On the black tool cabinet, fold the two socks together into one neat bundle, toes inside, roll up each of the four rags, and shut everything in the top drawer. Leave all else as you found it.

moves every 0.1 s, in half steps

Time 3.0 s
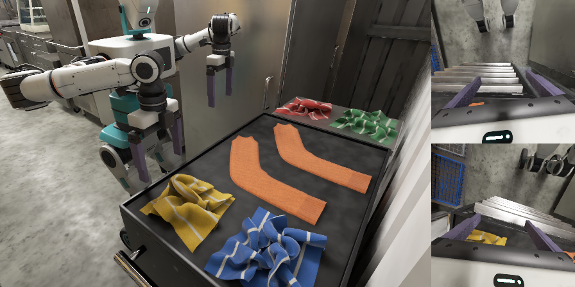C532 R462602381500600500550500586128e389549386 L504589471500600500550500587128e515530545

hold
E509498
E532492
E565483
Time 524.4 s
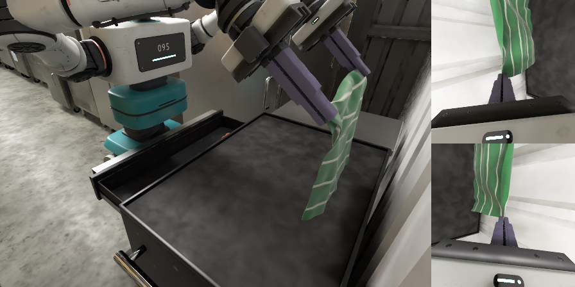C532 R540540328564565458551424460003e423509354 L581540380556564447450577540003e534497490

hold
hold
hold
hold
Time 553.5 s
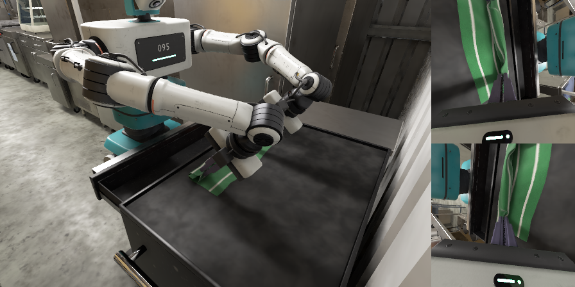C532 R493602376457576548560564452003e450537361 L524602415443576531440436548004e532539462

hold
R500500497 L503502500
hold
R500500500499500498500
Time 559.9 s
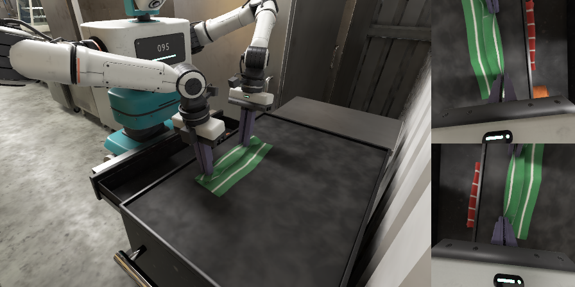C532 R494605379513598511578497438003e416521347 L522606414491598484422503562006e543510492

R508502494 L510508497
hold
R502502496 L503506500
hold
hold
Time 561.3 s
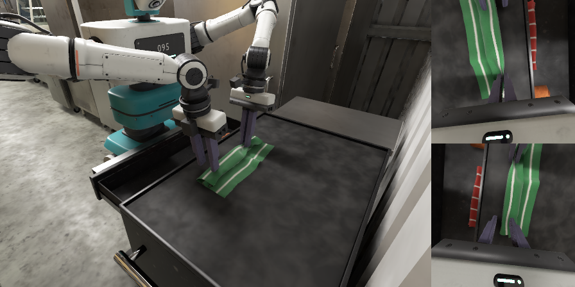C532 R494600380513598512578497438040e416520348 L523606414491598484422503562006e543510492

R514492514503500497500
R517502517504500499500
R511508514504500499500
R505510506
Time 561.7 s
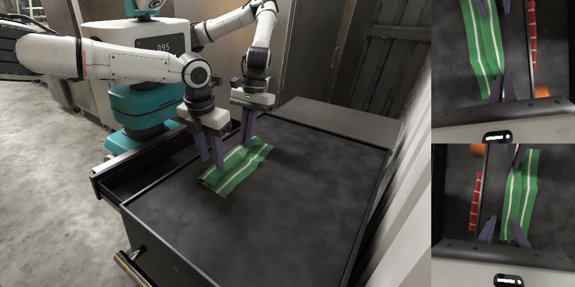C532 R497600383514598514578498438040e418520348 L523606414491598484422503562006e543510492

R501518502
R501524502500498500503
R503524500
R502522499
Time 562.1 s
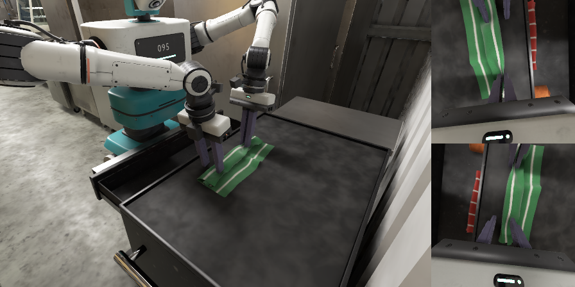C532 R497605384514598515579498438041e419522348 L523606414491598484422503562006e543510492

hold
hold
R500506500 L501506502502500499490
hold
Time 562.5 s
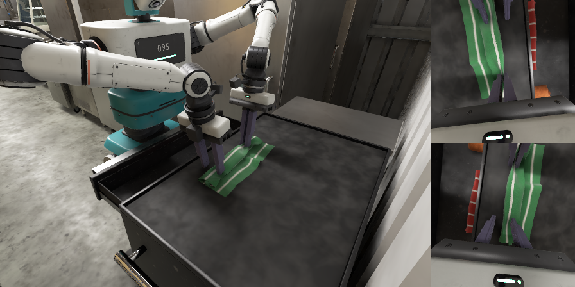C532 R497605384515598514579497438043e419523348 L523606414492598484422503562006e543510492

hold
L503506500
hold
R499504498
hold
R500504500501500502491
R503504497
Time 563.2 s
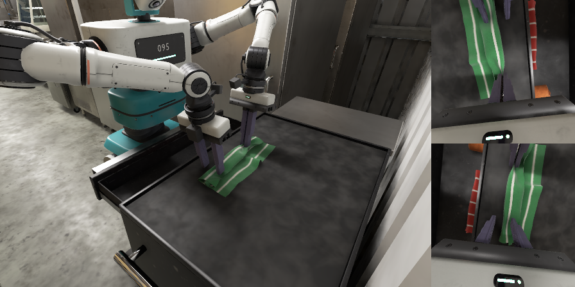C532 R497605384515598514579497438043e419523348 L523606414492598485422503562003e543510492

R506504495501500502483
R506504495
R508504494500500500476
R506504495
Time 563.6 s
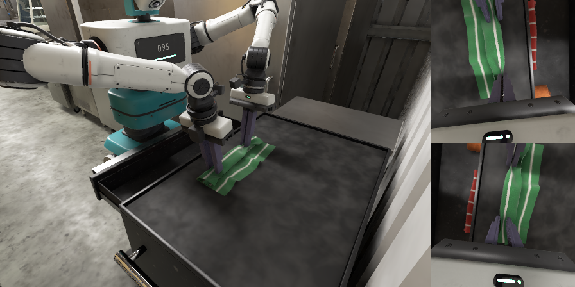C532 R499605382515598514579498438019e420523348 L523606414492598485422503562003e543510492

R505504493500500500492
R507504492
R508506494501500502494
R508506494501502502494
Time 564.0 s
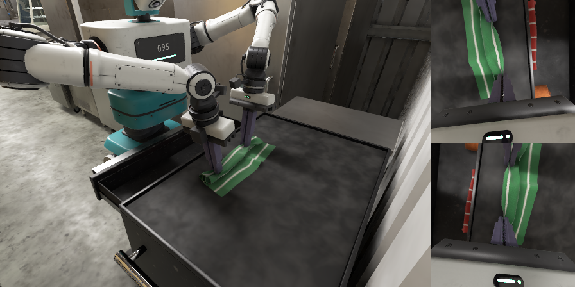C532 R500605381514598515579498438003e421523348 L523606414492598485422503562003e543510492

R508504494
R503504495500500500500
hold
R500506497
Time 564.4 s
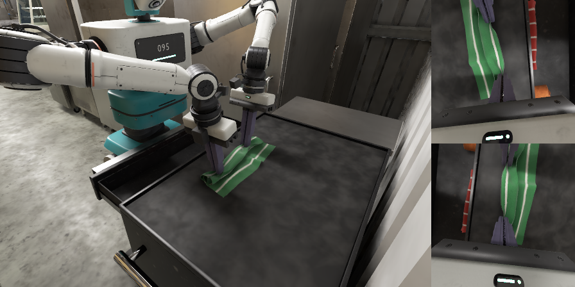C532 R501605381515598515578498438003e421523348 L523606414492598485422503562003e543510492

hold
hold
R491500505501500502500 L492500509501500502500
R478496515503500503500 L483494517504500505500
R463494527506500508500 L469488525508500509500
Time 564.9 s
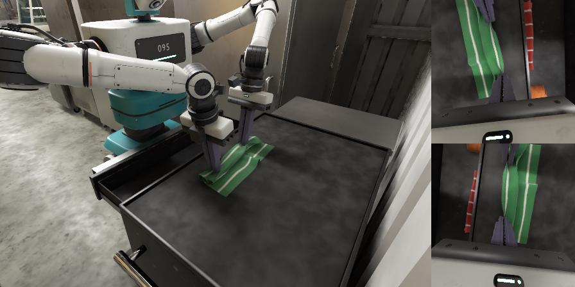C532 R498605383513598516578500438003e420523348 L521605416489598486422500562003e543510493

R455490534510500512500 L461488531510500512500
R459490533514500517500 L463490530514500517500
R469492525516500520500 L472492523518500522500
R483492514519500523500 L486492511519500523500
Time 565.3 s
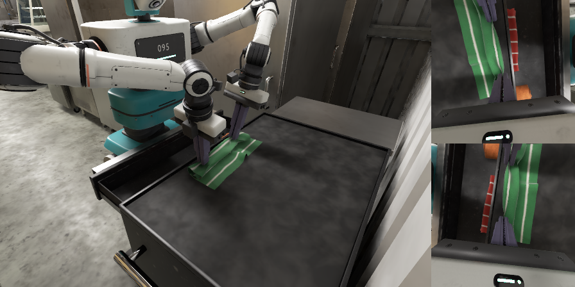C532 R490603389500596527577517439003e419524348 L513602422476597497423483561003e544511494

R494490502520500525500 L497492503520500525500
R502488499520500525500 L500490497520500525500
R503490497518500526500 L502490499520500525500
R503494497518500526500 L503492497520500525500
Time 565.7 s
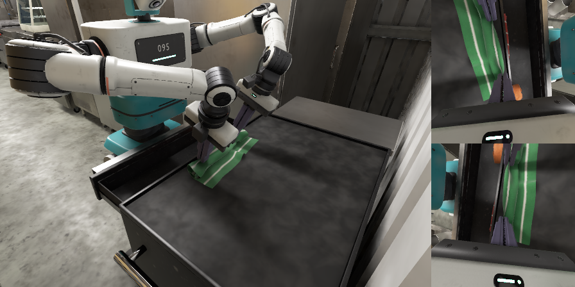C532 R490601389484591539572538442003e428527350 L513600422460591510428462557003e545519488

R506496495520500525500e553518519 L506498495520500522500
R512500490520500525500 L512500490520500522500
R517502486519500523500 L517500486519500523500
R517502486515500519500 L517502486516500520500
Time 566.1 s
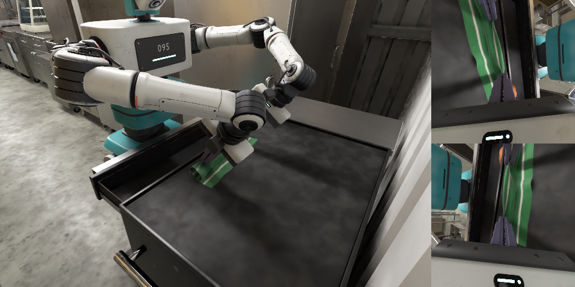C532 R493600387466577554562561451002e440533355 L517600419442578524438439549003e542529477

R514500489511500514500 L513502487511500514500
R508500494 L507500492505500506500
R504500499501500502500
L500500500500500500500
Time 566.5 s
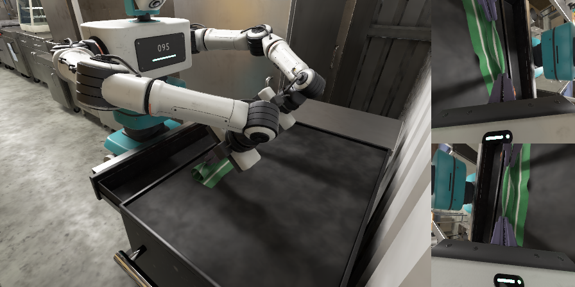C532 R494600386462573557559566453002e447536359 L518600418439574527441434547003e538534471

R500500500
hold
hold
R503504497501500502500 L503504497501500502500
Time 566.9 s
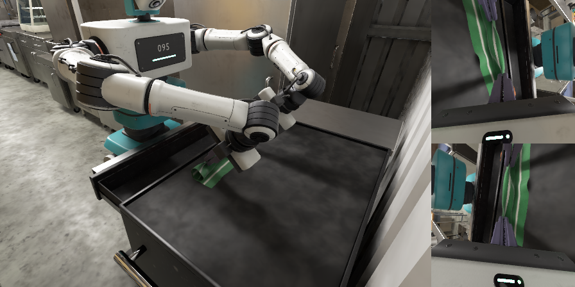C532 R494600385462573557559566453002e447536358 L518600418438574527441434547003e538534470

R506508495503500503500 L508506494503500503500
R509512492504500505500 L512510490505500506500
R511512491504500505500 L515510490507500505500
R512510490 L512510490503500500500
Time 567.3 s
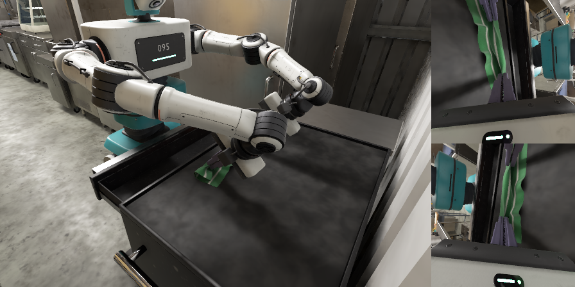C532 R496602384460571558557569455002e451540362 L520602416436571529444431545003e534540464

R512510490497500500500 L514510489497500497500
R512508490495500497500 L512508490
R509504492 L509504492497500497500
R506502495 L506502495
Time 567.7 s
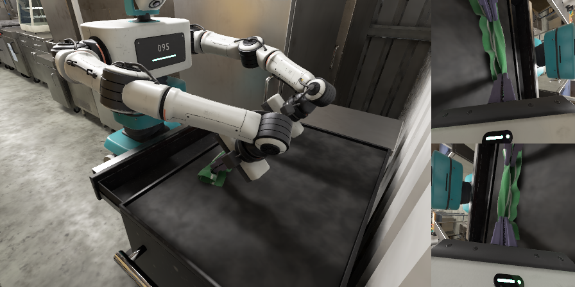C532 R499603382461572557557567454003e454541365 L523603414437573527442433546003e531542461

hold
L500502500
hold
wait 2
R503502497496500495500 L503502497497500497500
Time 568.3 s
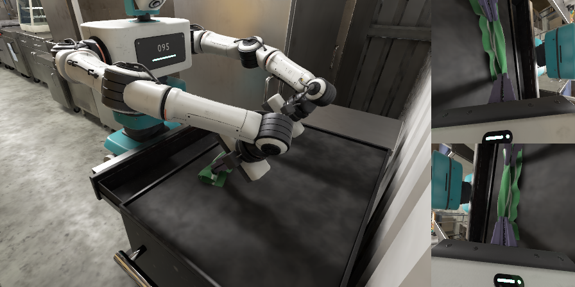C532 R499603382461572557557567454003e454541365 L523603414437573527442433546003e530542461

R506502495494500492505 L505502496494500492510
R508500491491500489500 L508500494491500489504
R511498491490500488513 L509498492490500488512
R511496491490500488500 L509496492490500488500
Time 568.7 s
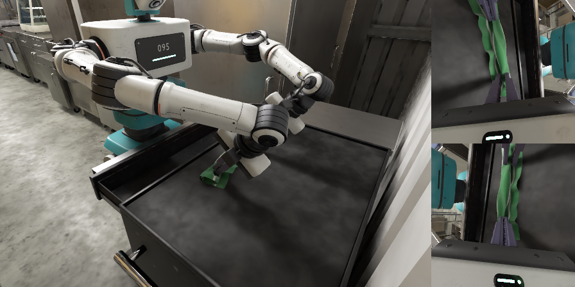C532 R501603380467578552562560450003e451538362 L524603413443579523437440550013e534537465

R509494492490500488518 L509492492490500488507
R510492490490500488500 L511492491490500488500e510466522
R510490487489500486500 L512492490489500486500e509464518
R510492484490500485500 L514492489489500486500
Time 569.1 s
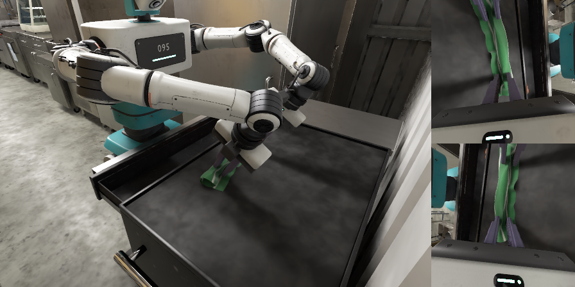C532 R503602378474584547567551446021e446533359 L526602411450585518433449554020e537530470

R512492483489500483503 L516492487487500484503
R510490484487500484500 L512490490487500484500
R507484487487500484503 L508486494487500484503
R503480488487500484500e466468486 L503480497486500486500
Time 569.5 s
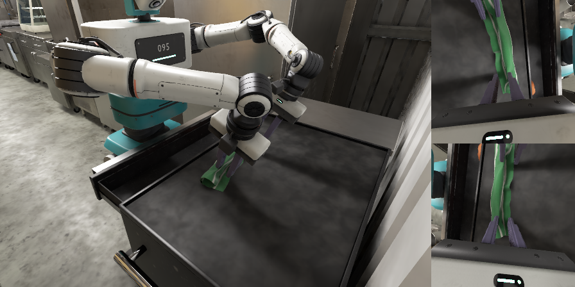C532 R505599375486592538573535442027e440528355 L529599409462592509427464558026e539523475

R502474490487500484504 L502476499486500486504
R501478494487500484500 L500478500487500484500
R497486500487500484504 L497486503487500484505
R489492506486500486500 L491492508486498486500
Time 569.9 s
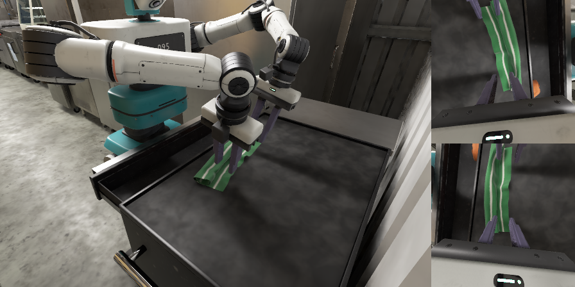C532 R505595373497596528577520439035e432522352 L529595409474596499424480561035e541515483

R483494514486500486505 L481494515486498486504
R476494522486500486500 L473494521485500484500
R470496527486500486500 L468496523486500486503
R470498527490500488500 L468498523488500489500e492464532
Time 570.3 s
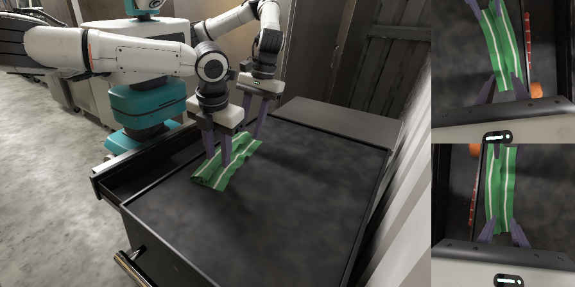C532 R500594378509598517578504438040e422518350 L524594413485598488422496562042e542507493

R476500522492500491500 L474498518494500492500
R487500513 L486498508496500495500
R497500505500500500503
L501502502
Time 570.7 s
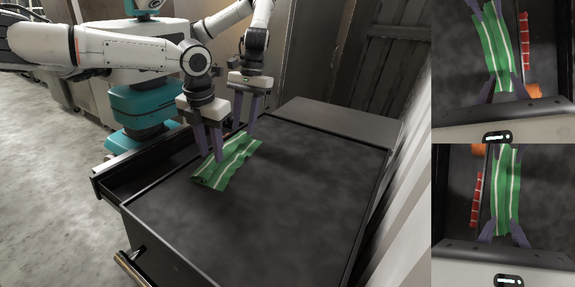C532 R497594381513598513578498438040e417517349 L520594415490598484421502562042e540503496

hold
hold
hold
hold
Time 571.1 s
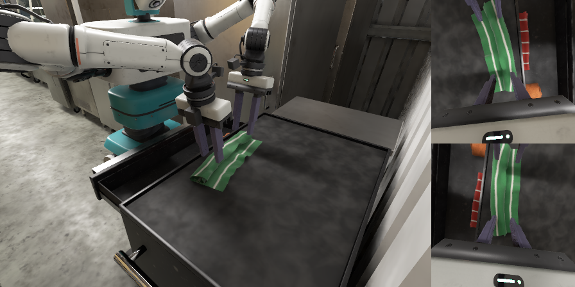C532 R497594381513598514578499438040e417517349 L520594415489598484422502562042e540503496

hold
hold
hold
R493504501500496500500 L491502502
R487506503500492500500 L480506503500498500497
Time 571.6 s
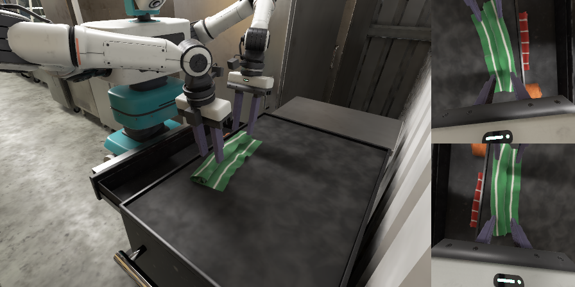C532 R496594381513598514579499439043e417517349 L520594416489598484422501562042e540503496

R481510505500488500500 L473510504500496500500
R478512505499484498500e485502497 L469512507500496500500
R481516505499484498500e488502497 L474516506500496500500
R485518504500484500500 L480518503500496500497
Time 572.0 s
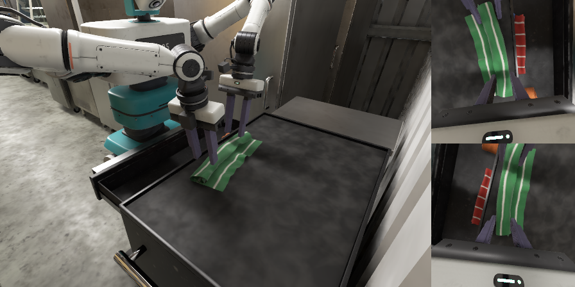C532 R492597382512598515585498447043e414518348 L513597417490598484420502560039e539501494

R491522502500486500500 L487522503
R496524501500490500500 L494524502500498500500
R498528501 L500526500
R500528500 L500528500
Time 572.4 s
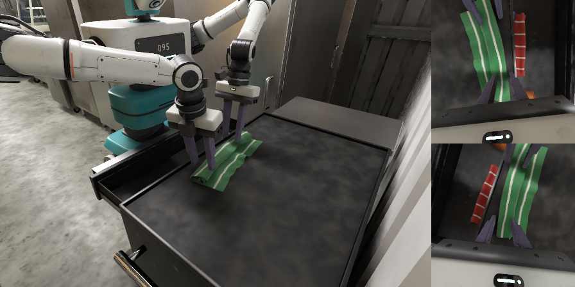C532 R491602382511598516589498454043e414520347 L512602417490598484419502558036e539502492

R500526500 L500526500
R500520500 L500520500
R500512500 L500512500
hold
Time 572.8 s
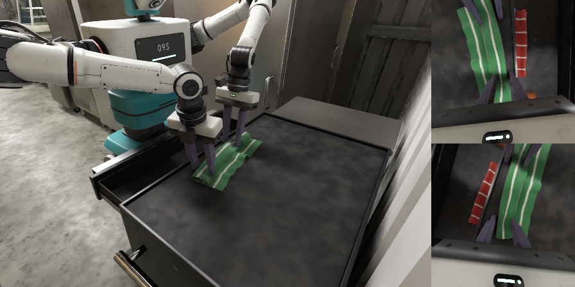C532 R491606382511598516589497454043e415522347 L512606417491598483419502558036e539504491

L498506501500500500500
hold
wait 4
R500504500
R500504500501500502490 L500504500501500502491
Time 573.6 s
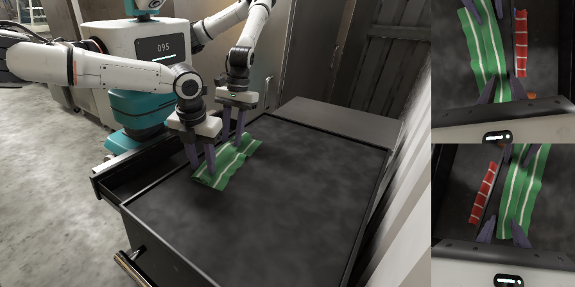C532 R491606382511598515589497454042e415522347 L512606417491598483419503558036e539504491

R503504497 L503504497
R506504495501500502480 L505504496501500502483
R511504494 L507504497
R509504495501500502490 L507506497501500502490
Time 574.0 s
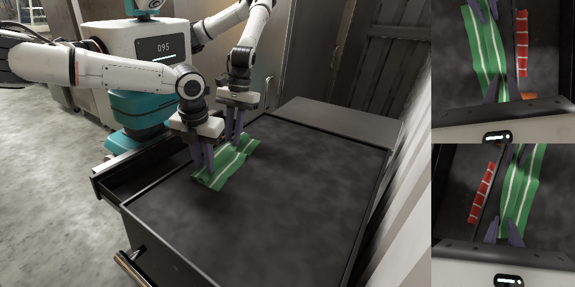C532 R492606382511598516589498454023e416522347 L513606416491598483418502558020e539504491

R508504494500500500490 L511506494
R509504492500500500492 L511506494500500500494
R512504493500500500493 L509506495500500500494
R511506494 L510510497
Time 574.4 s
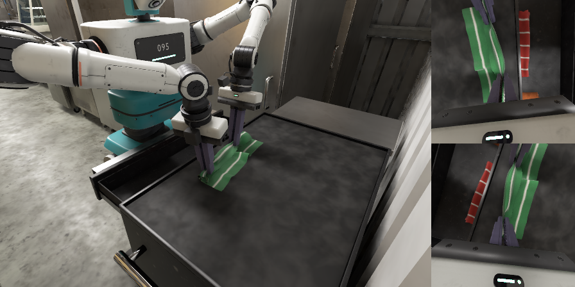C532 R494605381511598516589497454006e417523347 L514605415491598482418503558007e540505491

R506506495 L509508498
R502504496
R500504497500500500490
L504506502
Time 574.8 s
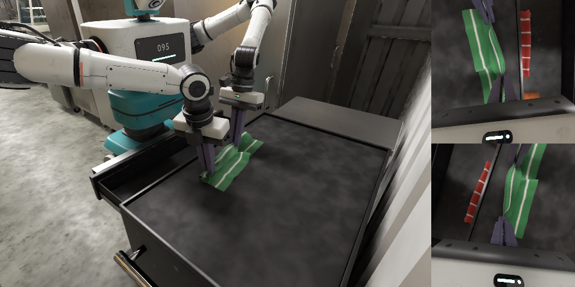C532 R495605380511598516589497454004e417523347 L515605415490598482418502558006e540506491

hold
hold
R494500502502506506500 L501502504505502503500
R488494507506510511500 L499496506509502508500
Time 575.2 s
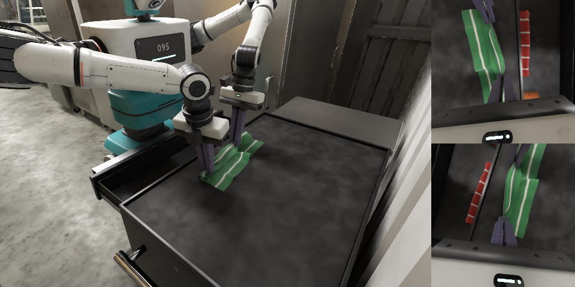C532 R494605381509598517588500452003e418523347 L515605415488598484419500559006e540506491

R483488514509512518500 L496490508513502513500
R478482515512514521500 L493486511515504516490
R480484513513512523500 L493486511518504519500
R483488511516508523500 L492488509519502523500
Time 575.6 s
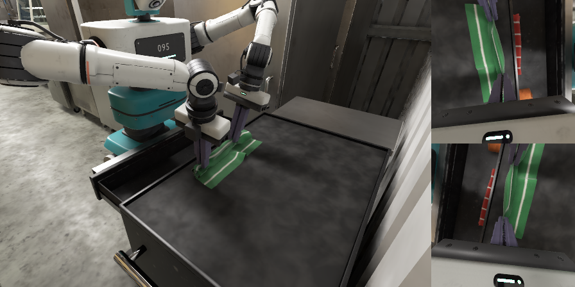C532 R490602384496597526582518445003e420522348 L513602417475597496421482559004e542510489

R485490510517508525500 L492490509519502523500
R488490510517508525500 L490490510518502522500
R486490511516506523500 L489490512518504522500
R483492511516506523500 L490492510519502523500
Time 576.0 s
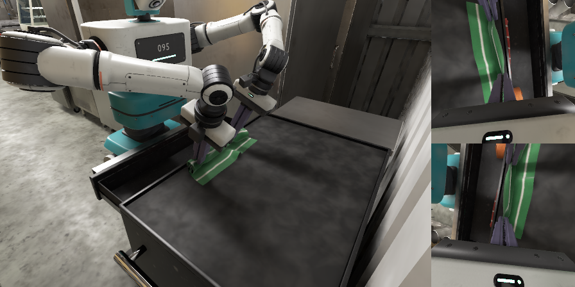C532 R487599386481590538573539445003e426524349 L511599419459591509428461557004e543517485

R483494511516504523500 L489494512519500523500
R483494511519502523500 L487494513518500522500
R482494512519502523500 L487494513519500521500
R480494513516502523500e525512508 L487494513519500521500
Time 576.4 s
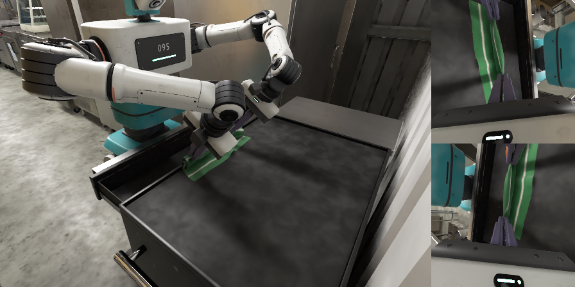C532 R483598389467579551563559450003e431529351 L508598421444580521436442550004e543524480

R483496511513500520500 L487496513515502519500
R488498510511500514500 L490498510511502514500
R491500505 L494500505508500507500
L498500501
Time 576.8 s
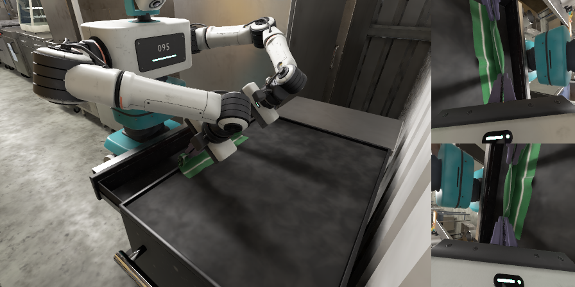C532 R481597391461573556558567454003e434531352 L506597423437573527442433546004e542529477

hold
hold
R494500502501500504500 L498502504501500502500
R489502506503500507500 L492502509504500505500
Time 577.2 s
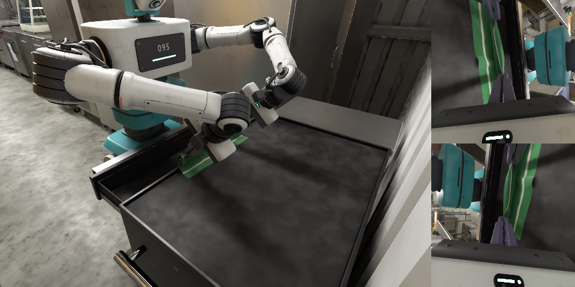C532 R480597391459572557557568454003e434531352 L505598423436572527442432545004e542529477

R486504508506500508500 L487504513506500508500e499504496
R484506513508500509500 L486506514508500509500
R483508511506500508500 L486508514508500507500
R483510511504500505500 L486510514505500503500
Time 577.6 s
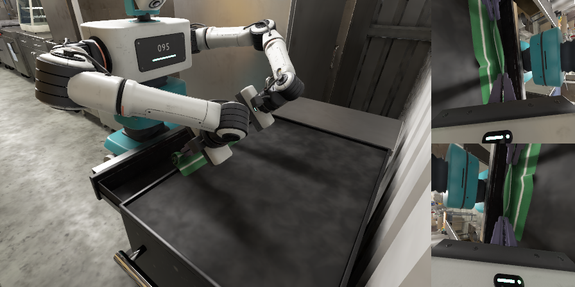C532 R477599394456567560553574458003e434533352 L502599426432567530447426542004e542531477

R486512508501500504500 L489512512503500503500
R489510506 L492512509
R495506504
hold
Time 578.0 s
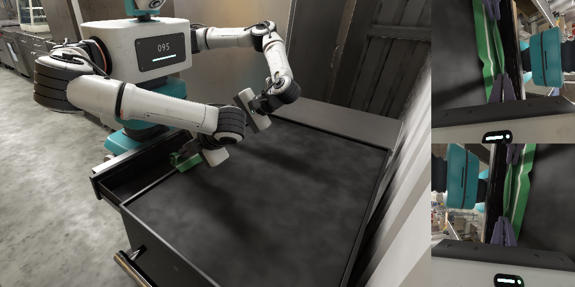C532 R475600395455566560552574458003e434534351 L500600427431566531447426541004e543532478

R499502498
hold
L501502502
R497506500 L498506504
R496510501501500502500 L498510504
R502504496503500503500 L504502499504500502500
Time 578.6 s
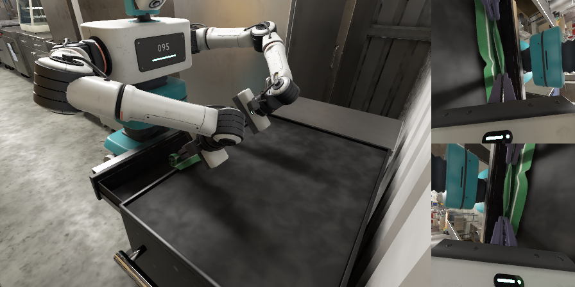C532 R475601396455565561551575458003e434535351 L500601428431566531447426541004e543533478

R512494490503498503500 L514494492505500503500
R517492486503498503500 L518492488
R516494485503500503500 L520494487503502503500
R517498483503500503500 L519498485
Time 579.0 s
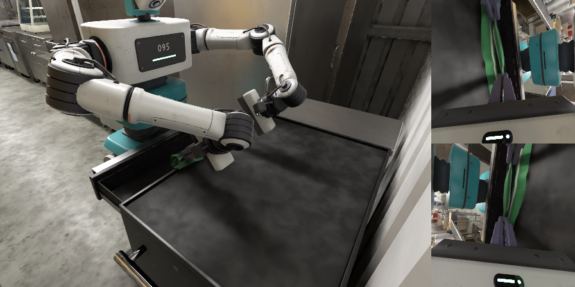C532 R477600394453563562550577460003e437536353 L503600425430563532449424539004e541535474

R521502481 L520502484503500500500
R521506481 L522506485503500500500
R517510483 L520508487
R517512483498500501500 L520512487
